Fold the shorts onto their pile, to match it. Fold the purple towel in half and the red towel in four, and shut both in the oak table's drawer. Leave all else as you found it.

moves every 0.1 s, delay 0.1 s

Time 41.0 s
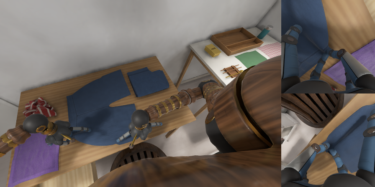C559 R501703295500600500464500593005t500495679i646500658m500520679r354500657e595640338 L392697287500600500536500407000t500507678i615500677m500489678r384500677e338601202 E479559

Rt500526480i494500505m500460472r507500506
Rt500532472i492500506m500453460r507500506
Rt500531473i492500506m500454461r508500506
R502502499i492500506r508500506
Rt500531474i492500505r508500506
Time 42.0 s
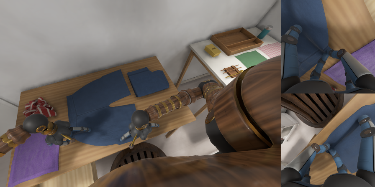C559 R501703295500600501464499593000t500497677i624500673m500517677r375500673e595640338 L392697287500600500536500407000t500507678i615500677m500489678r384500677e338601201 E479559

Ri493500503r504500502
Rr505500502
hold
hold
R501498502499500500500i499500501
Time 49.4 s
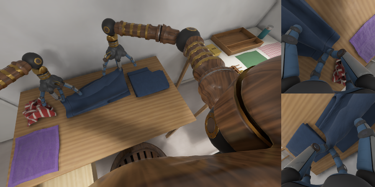C560 R464665398507598482465519591000t500497677i616500677m500516677r384500677e558590373 L370681345510595471534469411000t500507678i615500677m500489678r384500677e342591264 E479559

R495518516500500499500e478503499 L498509510495500498500
R496518515500500500500e479504499 L497509510495500499500
R496519514500500500500 L497510509496500499500
R497519515500500500500 L498510509496500499500
R496520514500500500500 L498510508496500499500
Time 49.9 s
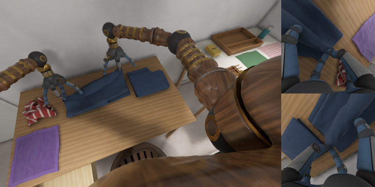C560 R461676407508598480465521591000t500497677i616500677m500516677r384500677e549593372 L368687351514591462533459415000t500507678i615500677m500489678r384500677e348594275 E479559

R496521513500500500500 L497510508496500499500
R496521512500500500500 L497510508496500499500
R497521512 L498510508495500499500
R498520510500500500500 L499510507496500499500
R498518509 L499508506497500499500
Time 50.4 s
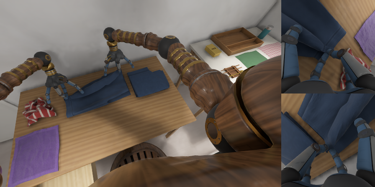C560 R458688414508597478465523591000t500497677i616500677m500516677r384500677e537598370 L366693355518587454531451419000t500507678i615500677m500489678r384500677e357598287 E479559

R498514506 L499505503497500500500
R500510503 L500504502
R501504501
R501500500500500500500 L501499499500501500500
hold
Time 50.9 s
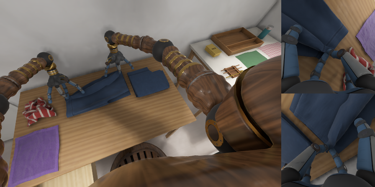C560 R457695417508597478465523591000t500497677i616500677m500516677r384500677e530600367 L365696357519585451531447421000t500507678i615500677m500489678r384500677e364600293 E479559

hold
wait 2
R502498499
L502498499
R501498499
hold
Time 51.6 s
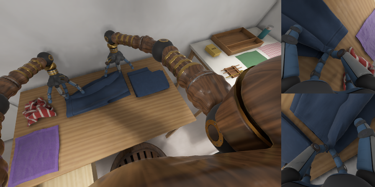C560 R457694417509597478465524591000t500497677i616500677m500516677r384500677e530600367 L365696357518585451530447421000t500507678i615500677m500489678r384500677e364600293 E479559

hold
hold
R503493496 L502495497
R504486492e506493504 L503492494501500500500
R506479488 L504487491502500501500
R508475485 L505484489503500501500e485491486
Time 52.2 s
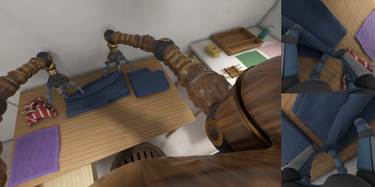C560 R457692416509597478465523591000t500497677i616500677m500516677r384500677e533599368 L366694356518585451530448420000t500507678i615500677m500489678r384500677e362600291 E479559

R508471482 L505483487504499501500
R508469480 L505483486503499501500
R509470478 L505484486503500501500
R510472478e517491504 L505484487503500501500
R511473477e516490504 L506486487503500501500
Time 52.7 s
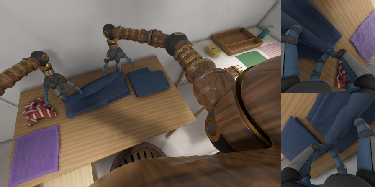C560 R461677407508597479465522591000t500497677i616500677m500516677r384500677e547594372 L368686350516589457532454417000t500507678i615500677m500489678r384500677e351595279 E479559

R511474475e516491503 L506487487503500500500
R511475473 L506488487503500500500
R511476472 L505489487502500501500
R511479473 L505490488502500501500
R511482476 L505492490e495495491
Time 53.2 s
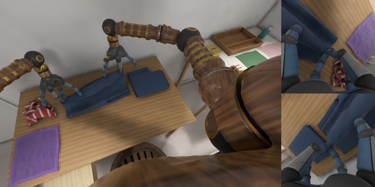C560 R466663393508597479465522591000t500497677i616500677m500516677r384500677e560590373 L370680343514592462533460414000t500507678i615500677m500489678r384500677e344592269 E479559

R508487481498500499500 L504494492501500500500
R506491486 L503496494501500500500
R504495492
hold
L501499499
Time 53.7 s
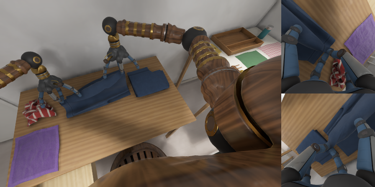C560 R470657384509597478465524591000t500497677i616500677m500516677r384500677e565589373 L372677340514593465533462413000t500507678i615500677m500489678r384500677e342590264 E479559

hold
hold
hold
R500503502 L500500501
R499508506 L500503503
R497513509e490503500 L500505505499499500500
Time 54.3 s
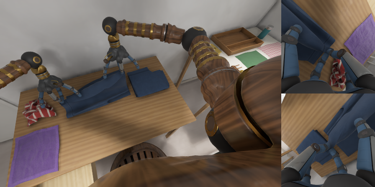C560 R470657385509597477465524591000t500497677i616500677m500516677r384500677e564589373 L371678340514593465533462414000t500507678i615500677m500489678r384500677e342590265 E479559

R496517512499501500500e487504500 L499507506498500500500
R495520515 L498509507498500500500
R495522517499500500500 L498510508498500500500
R494523516 L498510508498500499500
R494523516500500500500 L498510508498500499500
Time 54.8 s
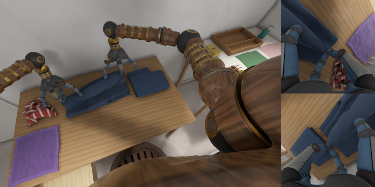C560 R467668392510596475466527590000t500497677i616500677m500516677r384500677e558593373 L370682344515591461533459415000t500507678i615500677m500489678r384500677e345593270 E479559

R495523516500500500500 L498511508498500500500
R495523517 L498511508498500500500
R494523517500500500500e476506496 L498511508497500499500
R495523517499500500500e473504496 L497511508497500499500
R495523516 L497512508496500499500
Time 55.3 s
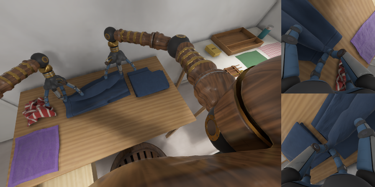C560 R463681402510596473466529590000t500497677i616500677m500516677r384500677e547597371 L368689349517589457532454417000t500507678i615500677m500489678r384500677e351597278 E479559

R494522516500500500500 L498513509496500499500
R495520515500500500500 L498512508497501500500
R496519513500500500500 L498510507498501500500
R497514510 L499507505498500500500
R498509506 L500505503
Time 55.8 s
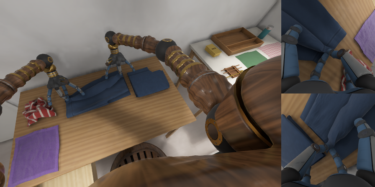C560 R460694410510595470466531589000t500497677i616500677m500516677r384500677e532601367 L367696353519585451530447421000t500507678i615500677m500489678r384500677e360601289 E479559

R500504503501500500500 L501502501499500500500
hold
hold
L501498498501500501500
hold
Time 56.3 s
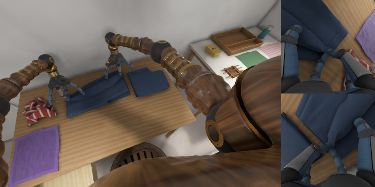C560 R459696413511595471466531589000t500497677i616500677m500516677r384500677e528602366 L366698354520584449530445422000t500507678i615500677m500489678r384500677e364602292 E479559

L502499499
hold
hold
hold
R502493496 L501495498
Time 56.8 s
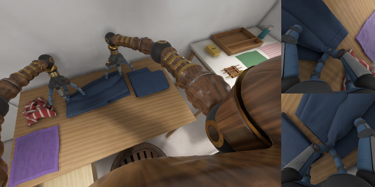C560 R459696413511595471466531589000t500497677i616500677m500516677r384500677e528602366 L366698354519584450531446422000t500507678i615500677m500489678r384500677e363602291 E479559

R503486494 L502492496501500500500
R505479492501500500500 L503488495502500501500e493493495
R506474489502500501500e519489508 L504486493503500501500e489492492
R506470486502500501500 L504484491503500501500e488492489
R507469484501500501500 L504483490503500501500e488494488
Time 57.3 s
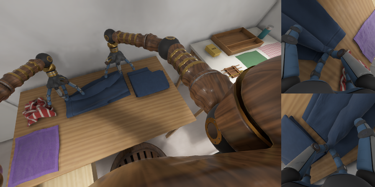C560 R460687409510596474466528590000t500497677i616500677m500516677r384500677e537599369 L367693352518586453531449420000t500507678i615500677m500489678r384500677e358599287 E479559

R507469483501500501500 L505483489503500500500e488493487
R508471482501500501500 L505484489503500500500
R508473481501500500500 L505485489503500501500
R508475480501500500500 L506486488503500501500
R509477479501500501500 L506487487504500501500
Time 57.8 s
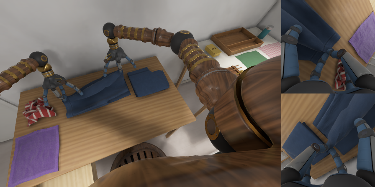C560 R464672400509597478466524591000t500497677i616500677m500516677r384500677e552593372 L369685347516589458532455417000t500507678i615500677m500489678r384500677e349594277 E479559

R510478477501500501500 L505487486504500501500
R510479476501500501500e517494501 L506487485504500501500
R510480475502500501500e517492501 L507488485504500501500
R511481473 L507488484504500501500
R512482471501500501500 L507488483504500502500
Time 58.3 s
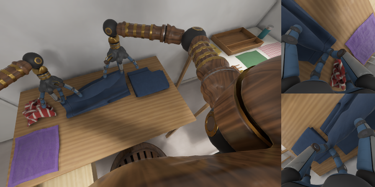C560 R469660387507598482465519592000t500497677i616500677m500516677r384500677e564589373 L372679340513593466533463413000t500507678i615500677m500489678r384500677e342591265 E479559

R512484470502500501500 L507490482504500502500e492494483
R512485470 L508490482504500501500
R512487471501500500500 L507491482504500501500
R511490473501500501500e512499498 L506493484503500501500
R509493478e508497499 L506495487502500501500
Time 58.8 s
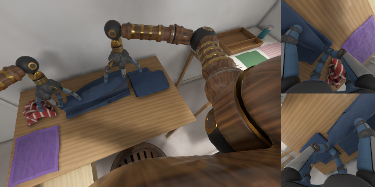C560 R475652372505599487465515592000t500497677i616500677m500516677r384500677e574588372 L375674331510596473534472410000t500507678i615500677m500489678r384500677e337589252 E479559

R507495485500500500500 L504496491502500500500
R504497492 L503498495501500500500
hold
hold
hold
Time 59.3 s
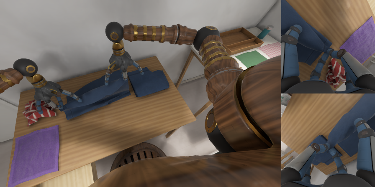C560 R477651366505599487465514593000t500497677i616500677m500516677r384500677e577588372 L377673328509597476534474410000t500507678i615500677m500489678r384500677e335589248 E479559

hold
hold
hold
hold
hold
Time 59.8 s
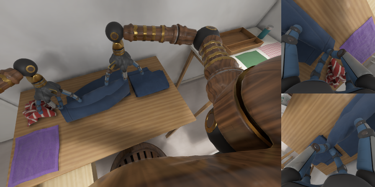C560 R477651366505599487465514592000t500497677i616500677m500516677r384500677e577588372 L377673328509596475534474410000t500507678i615500677m500489678r384500677e335589248 E479559

hold
hold
hold
hold
hold
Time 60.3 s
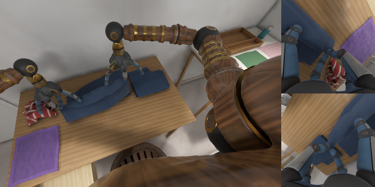C560 R477651366505599487465514592000t500497677i616500677m500516677r384500677e577588372 L377673328509596475534474410000t500507678i615500677m500489678r384500677e335589248 E479559

hold
hold
hold
hold
hold
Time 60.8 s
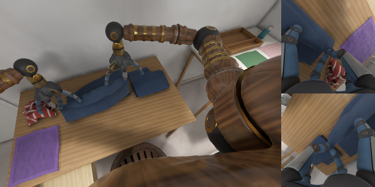C560 R477651366505599487465514592000t500497677i616500677m500516677r384500677e577588372 L377673328509596475534474410000t500507678i615500677m500489678r384500677e335589248 E479559

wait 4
R502496498 L501498499
R502492497501500501500 L501497498
R503488495 L501496496501500501500
R503485494501500500500 L502495495502499501500
R503484494502500500500 L502495495502499501500
R503485494 L502495496
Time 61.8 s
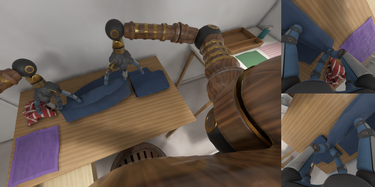C560 R477646365504599488465513593000t500497677i616500677m500516677r384500677e578586372 L377672327509597477535475410000t500507678i615500677m500489678r384500677e335588246 E479559

R504488495501500501500 L502496497501500500500
R503491496 L502497497
R502494498 L501498498501500501500
hold
R502499500
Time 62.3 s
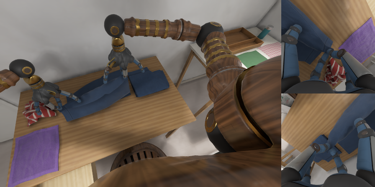C560 R478641363503599490464511593000t500497677i616500677m500516677r384500677e579583372 L377670325508597479535477409000t500507678i616500677m500489678r384500677e334588243 E479559

hold
hold
hold
hold
L501499499
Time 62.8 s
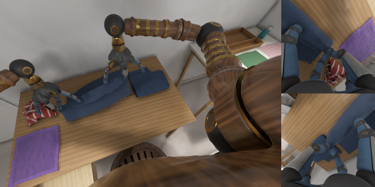C560 R478641363504599490464511593000t500497677i616500677m500516677r384500677e579583372 L377670325508597479535478409000t500507678i616500676m500489678r384500677e334588243 E479559

hold
hold
hold
hold
hold
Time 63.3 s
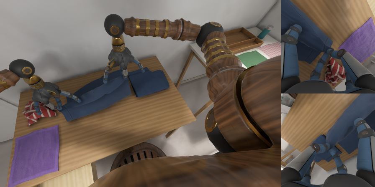C560 R478641363504599490464511593000t500497677i616500677m500516677r384500677e579583372 L377670325508597479535478409000t500507678i616500676m500489678r384500677e334588243 E479559

hold
hold
hold
hold
hold
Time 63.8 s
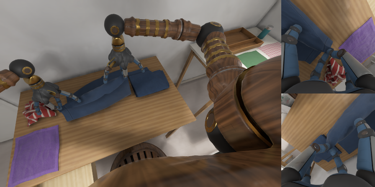C560 R478641363504599490464511593000t500497677i616500677m500516677r384500677e579583372 L377670325508597479535478409000t500507678i616500676m500489678r384500677e334588243 E479559

hold
hold
hold
hold
hold
